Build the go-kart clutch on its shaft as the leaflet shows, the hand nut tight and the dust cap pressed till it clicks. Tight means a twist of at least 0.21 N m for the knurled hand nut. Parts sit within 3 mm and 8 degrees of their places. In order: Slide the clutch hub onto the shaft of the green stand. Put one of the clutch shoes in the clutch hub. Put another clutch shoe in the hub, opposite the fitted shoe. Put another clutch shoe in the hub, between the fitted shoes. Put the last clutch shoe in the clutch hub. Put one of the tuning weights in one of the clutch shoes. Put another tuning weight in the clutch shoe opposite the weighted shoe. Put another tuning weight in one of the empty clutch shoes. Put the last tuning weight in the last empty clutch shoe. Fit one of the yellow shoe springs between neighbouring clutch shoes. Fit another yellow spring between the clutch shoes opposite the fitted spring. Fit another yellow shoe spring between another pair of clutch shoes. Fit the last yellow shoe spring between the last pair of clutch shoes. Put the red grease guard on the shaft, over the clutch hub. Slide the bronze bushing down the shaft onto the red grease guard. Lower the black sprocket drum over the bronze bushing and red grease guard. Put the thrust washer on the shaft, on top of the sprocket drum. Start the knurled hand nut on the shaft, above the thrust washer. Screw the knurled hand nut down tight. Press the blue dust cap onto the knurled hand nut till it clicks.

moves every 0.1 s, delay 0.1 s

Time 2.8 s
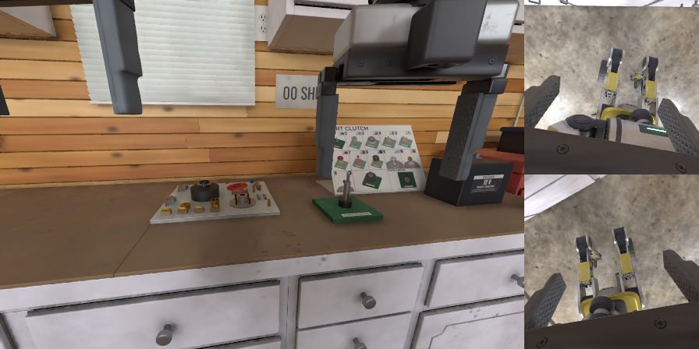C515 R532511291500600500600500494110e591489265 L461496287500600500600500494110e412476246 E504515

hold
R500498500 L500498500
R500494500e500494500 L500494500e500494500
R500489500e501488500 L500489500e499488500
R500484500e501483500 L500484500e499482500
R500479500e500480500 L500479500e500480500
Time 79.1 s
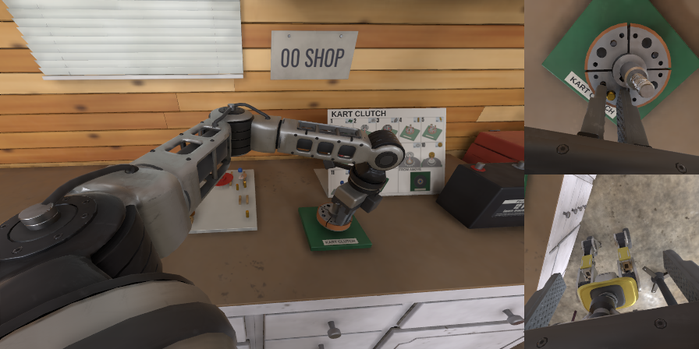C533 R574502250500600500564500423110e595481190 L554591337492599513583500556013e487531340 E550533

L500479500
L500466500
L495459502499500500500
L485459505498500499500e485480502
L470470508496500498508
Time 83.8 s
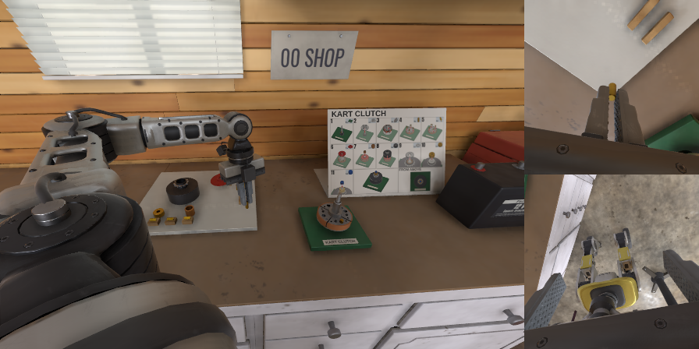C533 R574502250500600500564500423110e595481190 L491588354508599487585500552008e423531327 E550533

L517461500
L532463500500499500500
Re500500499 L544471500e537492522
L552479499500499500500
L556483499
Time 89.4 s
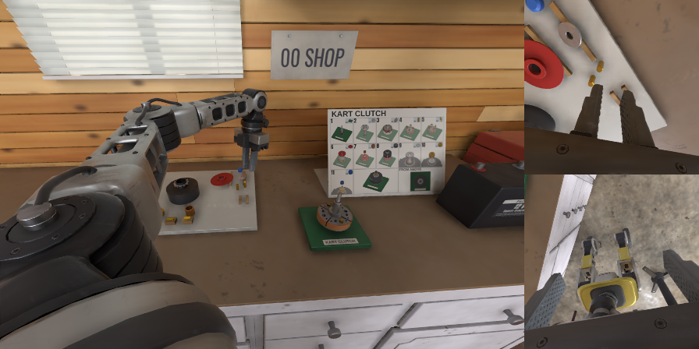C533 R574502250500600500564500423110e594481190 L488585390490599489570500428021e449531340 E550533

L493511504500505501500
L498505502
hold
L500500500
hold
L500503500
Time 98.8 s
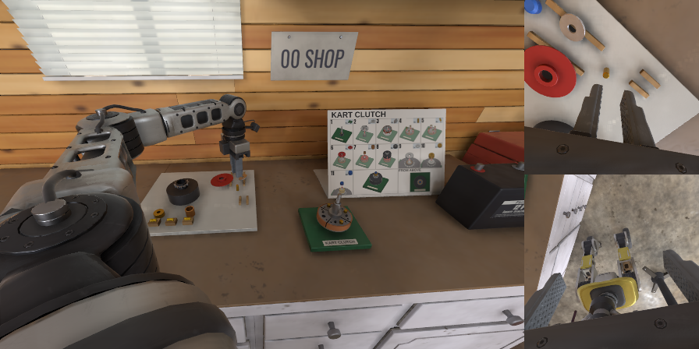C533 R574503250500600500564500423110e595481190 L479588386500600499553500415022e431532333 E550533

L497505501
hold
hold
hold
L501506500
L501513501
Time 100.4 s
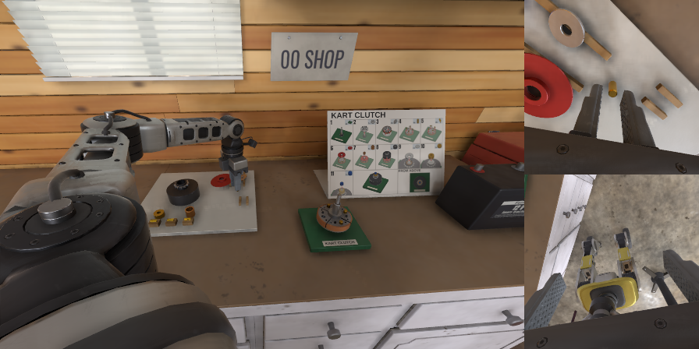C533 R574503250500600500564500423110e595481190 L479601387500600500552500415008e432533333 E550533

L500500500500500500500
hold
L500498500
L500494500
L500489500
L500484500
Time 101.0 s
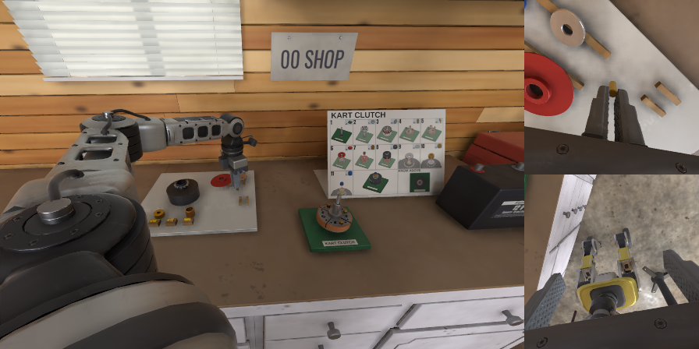C533 R574503250500600500564500423110e595481190 L479598387500600500552500415008e432533333 E550533

L500483500
L500486500
L500491500
hold
hold
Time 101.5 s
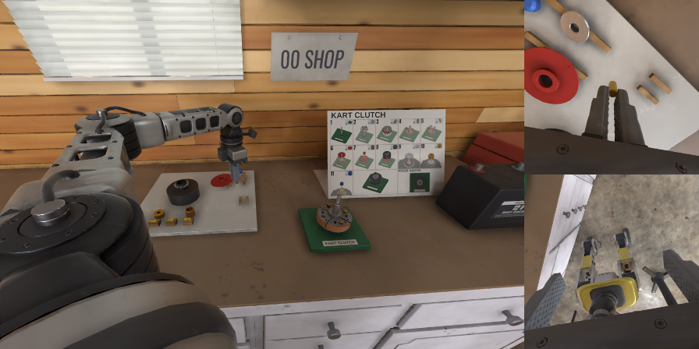C533 R574503250500600500564500423110e595481190 L479592387500600500552500415008e431532333 E550533

hold
L500491500
L501481499
L507468495
L516460489
L529464480
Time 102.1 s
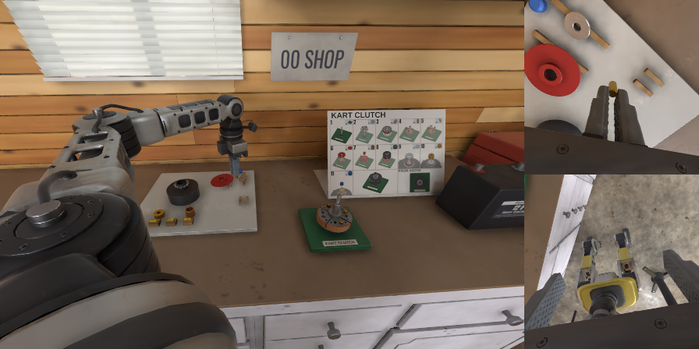C533 R574503250500600500564500423110e595481190 L481581385500600500552500415008e432531333 E550533

L540473472500499500500
L547482468
L549487467
L550490466499499500500e527494510
L550490466e532493511
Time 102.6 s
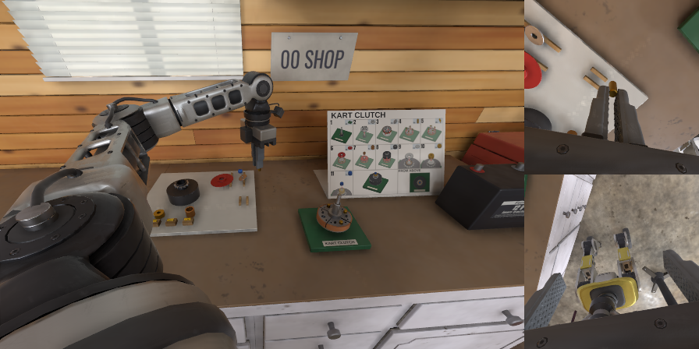C533 R574503250500600500564500423110e595481190 L504569369500600500553500415008e443529338 E550533

L549491466e535494510
L548492467500499500500e535495508
L546494469e536494506
L544497470
L540504472
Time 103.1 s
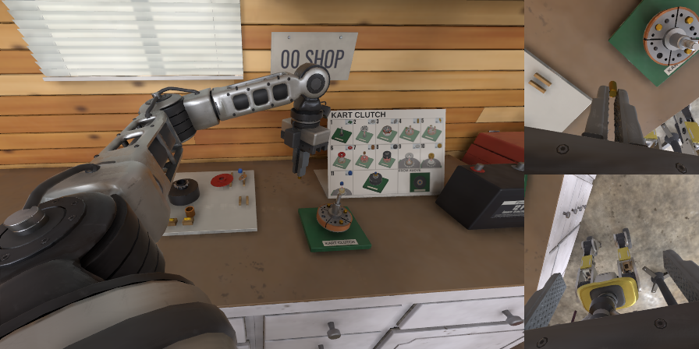C533 R574503250500600500564500423110e595481190 L530565351499600500555501416008e463525342 E550533

L534512476
L521524486500499499500
L508533495
L501536499
L499535500
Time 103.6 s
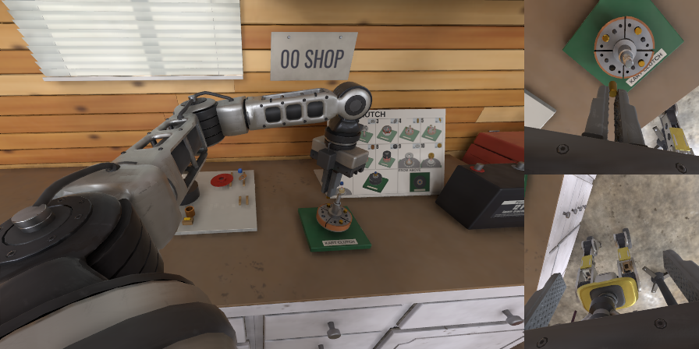C533 R574503250500600500564500423110e595481190 L543576343500600500556500417008e471530342 E550533

L499527500
L500518500
L500509500
hold
hold
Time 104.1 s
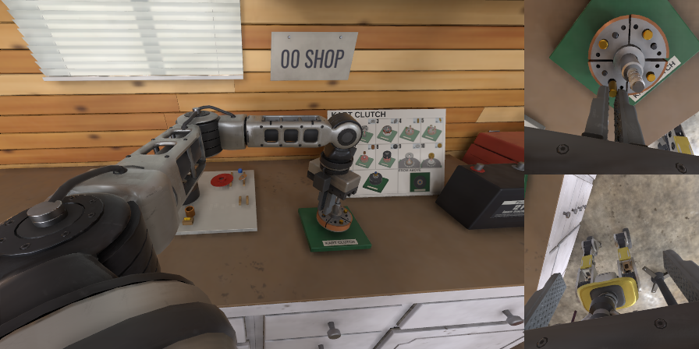C533 R574503250500600500564500423110e595481190 L543587343500600500555500417008e471534342 E550533

hold
L500501501
L499504501
L499506501
L500506500
L500507500
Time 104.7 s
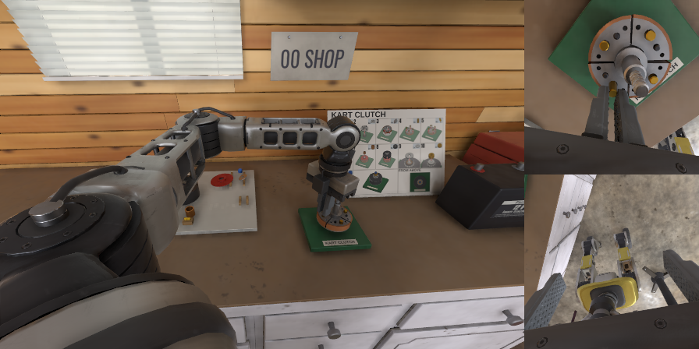C533 R574503250500600500564500423110e595481190 L543589343500600500555500417008e470535342 E550533

L500507500e501499500
L500507500
L500506500
hold
hold
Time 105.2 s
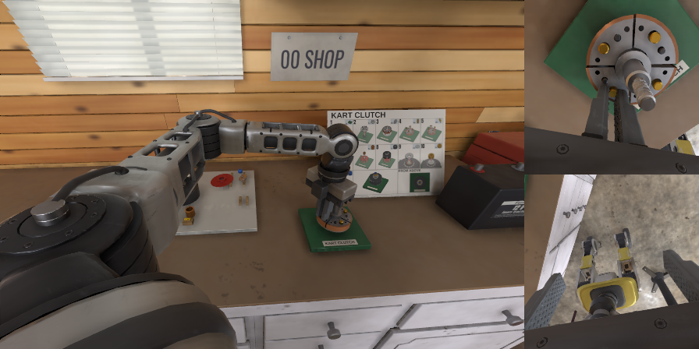C533 R574503250500600500564500423110e595481190 L543593343500600500555500417008e470535342 E550533

L500501500500500500510
L500501500500500500505
hold
hold
L500498500
L500493500
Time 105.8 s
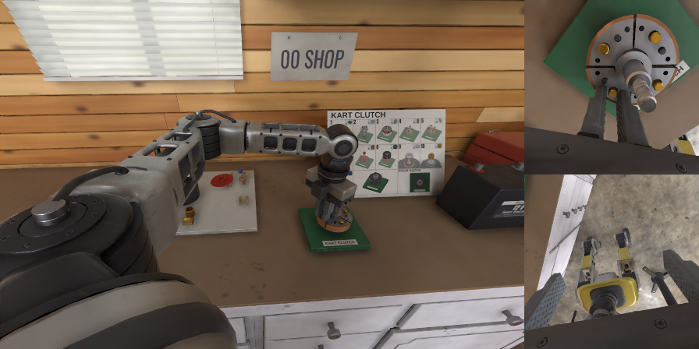C533 R574503250500600500564500423110e595481190 L542593343500600500555500417013e470535342 E550533

L500485500
L500472500
L499461500
L489457500500502501500
L477461501500504501507
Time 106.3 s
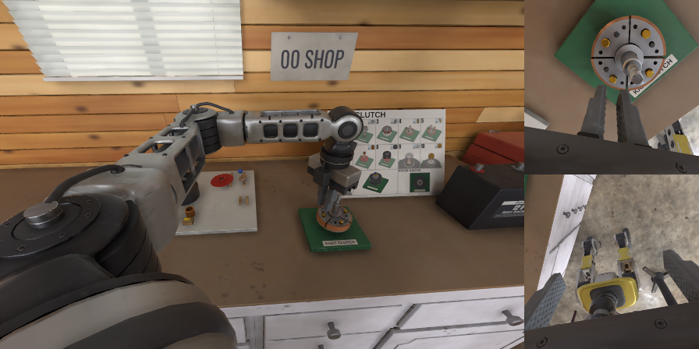C533 R574503250500600500564500423110e595481190 L542579343500600500555500417013e469530343 E550533

L461476502499505500500
L448492503499507500500
L442503503500508500500
L441507503500508500500
L441508503500508501500
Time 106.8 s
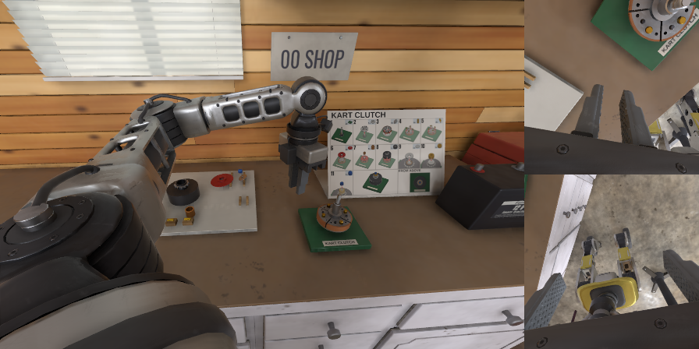C533 R574503250500600500564500423110e595481190 L517571344501600500545500410020e443530338 E550533

L441509503500509501500
L441510503499509501500
L441510503499508500500
L441509503500508500500e454502460
L441509502500508501500e459504458
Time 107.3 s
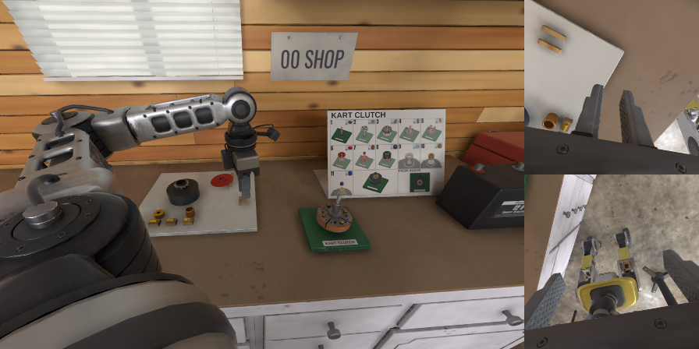C533 R574503250500600500564500423110e595482190 L484576346501600500530500405020e414530319 E550533

L441509503500508501500e465503457
L442510503500508500500e470501456
L444511502500508500500e476501458
L447512502500508501500e481501462
Re501500500 L451514503500507501500e487502468
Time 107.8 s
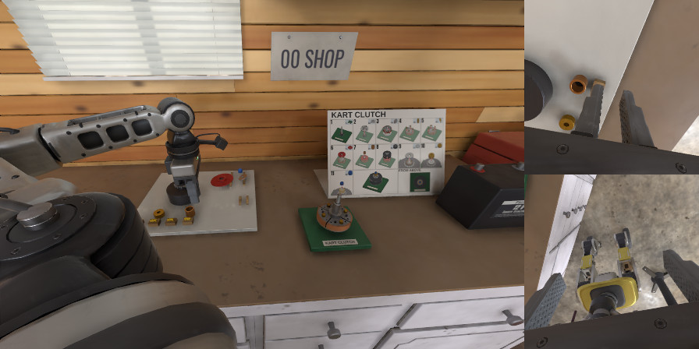C533 R574502250500600500564500423110e595481190 L452581347501600500515500401020e399531296 E550533

L457517503500506500500e492502475
L470517502500504500500
L484515500500502501500
L494509500
hold
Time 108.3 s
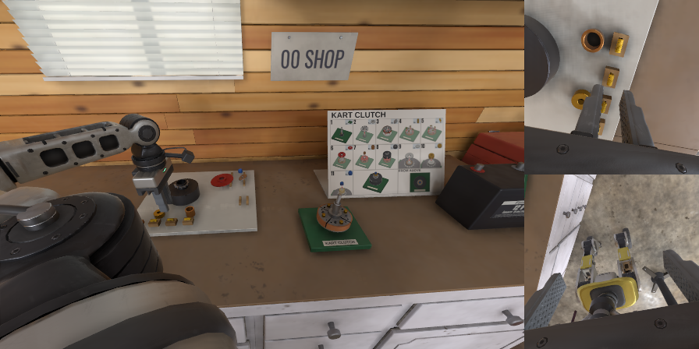C533 R574503250500600500564500423110e595481190 L436590348500600500507500400020e396532287 E550533

hold
hold
L501507500
L501514501
L500518501
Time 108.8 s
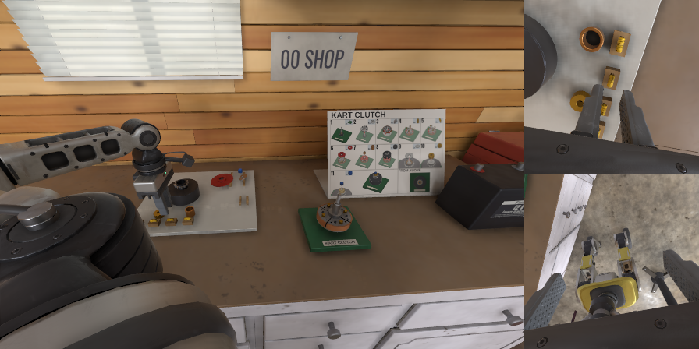C533 R574503250500600500564500423110e595481190 L436593348500600500507500400020e396532288 E550533

L500520500
L500518500e500505500
L500513500
L500507500
L500503500
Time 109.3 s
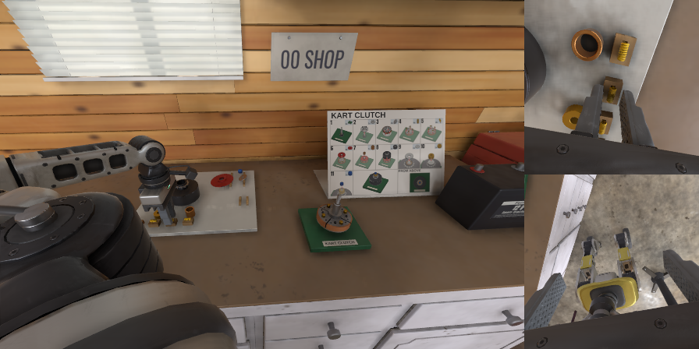C533 R574503250500600500564500423110e595481190 L436601348500600500507500400020e397534289 E550533

hold
hold
L500500500500501500480
hold
hold
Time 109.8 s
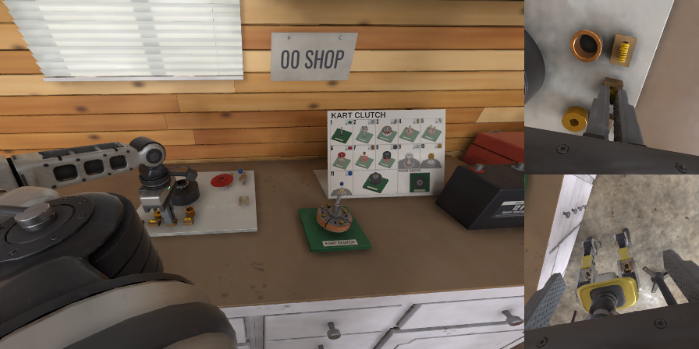C533 R574503250500600500564500423110e595482190 L436602348500600500506500400006e397534289 E550533

hold
L500499500
L500496500
L500492500
L500487500
L500483500
L500484500
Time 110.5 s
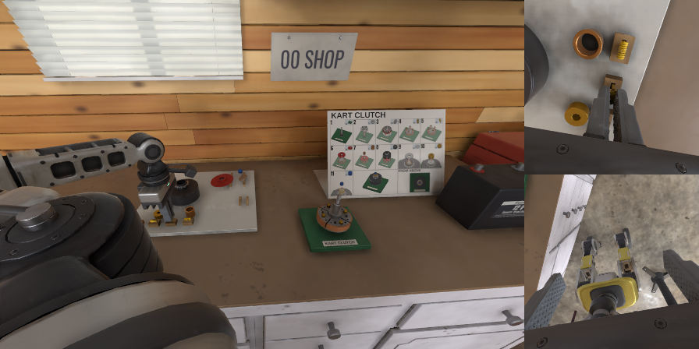C533 R574503250500600500564500423110e595481190 L436597348500600500506500400006e397533288 E550533

L500488500
L500494500
hold
hold
L500492500
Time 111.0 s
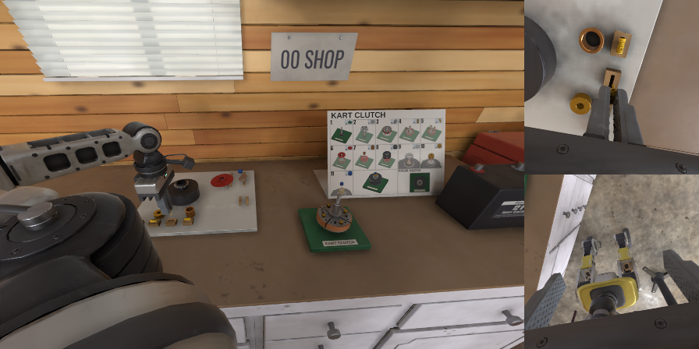C533 R574503250500600500564500423110e595481190 L436593348500600500506500400006e396532288 E550533

L502483500500499500500
L509471500500498500500e500501503
L518463499500497500500e503501511
L533466498500494500500
L546475497500492500500
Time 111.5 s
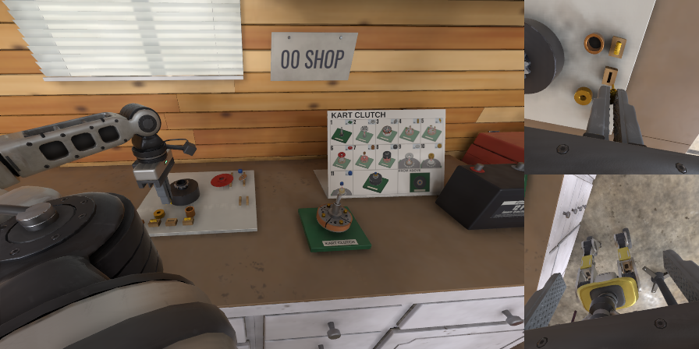C533 R573503250500600500564500423110e595481190 L441579348500600500510500401006e398531293 E550533

L554485496499491500500
L557491496499490499500
L557493496500490499500
L557494496500490499500
L558494496500489500500
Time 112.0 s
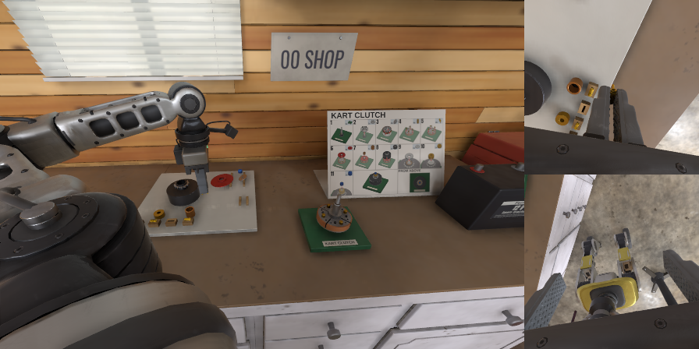C533 R574503250500600500564500423110e595482190 L471572346500600500528500404006e410530315 E550533

L558494496500489500500
L558494496500490499500
L557495496500490499500
L557495496500489500500
Re500501500 L558494496500489500500e554497525
